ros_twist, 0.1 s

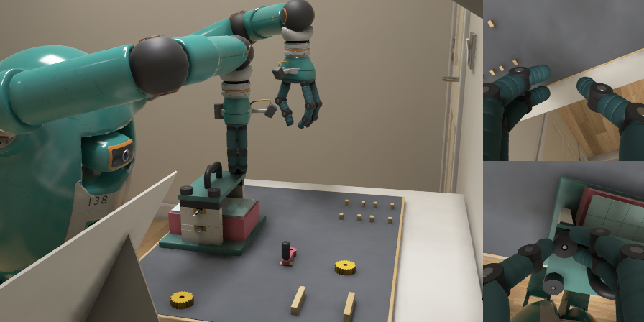R 374 140 941, 0 0 -100, 42 -91 0, 15, tips 0 -17 145, 12 14 146, -12 16 146. L 442 317 1008, 0 0 -100, -95 31 0, 25, tips 0 22 146, 12 -20 147, -12 -21 147. Base. Camera 898 -932 1285, -42 87 -27, 90 43 -2

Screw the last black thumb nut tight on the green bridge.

right_twist: {linear: {x: -0.006, y: -0.001, z: 0.010}, angular: {x: 0.00, y: 0.00, z: 0.00}}
right_gripper: {position: 0.000}
right_thumb: {thumb_x: 0.000, thumb_y: -0.047, thumb_z: 0.019}
right_index: {index_x: 0.000, index_y: 0.026, index_z: 0.013}
right_middle: {middle_x: 0.000, middle_y: 0.038, middle_z: 0.012}
left_twist: {linear: {x: 0.000, y: 0.000, z: 0.000}, angular: {x: 0.00, y: 0.00, z: 0.00}}
left_gripper: {position: 0.025}
left_thumb: {thumb_x: 0.000, thumb_y: 0.000, thumb_z: 0.000}
left_index: {index_x: 0.000, index_y: 0.000, index_z: 0.000}
left_middle: {middle_x: 0.000, middle_y: 0.000, middle_z: 0.000}
cmd_vel: {linear: {x: 0.000, y: 0.000}, angular: {z: 0.00}}
